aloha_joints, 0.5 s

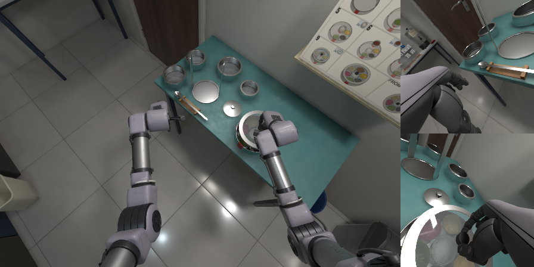R joints -3 10 99 -6 -62 27, 465 -367 894, 0 -1 -100, 93 -37 1, 9, tips 15 29 124, 22 62 125, 5 45 63, -12 43 56, -28 40 51. L joints 26 -13 63 164 53 -172, 621 37 892, 0 1 -100, -100 -1 0, 96, tips 15 12 123, 26 -105 124, 5 -106 125, -16 -106 122, -40 -102 103. Torso joints 587. Base. Camera 214 -14 1674, 35 -9 -93, -26 -97 0
[0.461, -0.221, 1.100, 2.859, 0.930, -3.010, 1.00, 0.015, 0.012, 0.123, 0.026, -0.105, 0.124, 0.005, -0.106, 0.125, -0.016, -0.106, 0.122, -0.040, -0.102, 0.103, -0.055, 0.180, 1.729, -0.103, -1.078, 0.469, 0.10, 0.015, 0.029, 0.124, 0.022, 0.062, 0.125, 0.005, 0.045, 0.063, -0.012, 0.043, 0.056, -0.028, 0.040, 0.051, 0.587, 0.000, 0.000, 0.000]

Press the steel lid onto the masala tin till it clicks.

[0.461, -0.221, 1.100, 2.860, 0.929, -3.010, 1.00, 0.015, 0.012, 0.123, 0.026, -0.105, 0.124, 0.005, -0.106, 0.125, -0.016, -0.106, 0.122, -0.040, -0.102, 0.103, -0.073, 0.141, 1.751, -0.111, -1.080, 0.423, 0.00, 0.021, 0.054, 0.115, 0.020, 0.036, 0.114, 0.005, 0.045, 0.063, -0.012, 0.043, 0.056, -0.027, 0.039, 0.051, 0.587, 0.000, 0.000, 0.000]
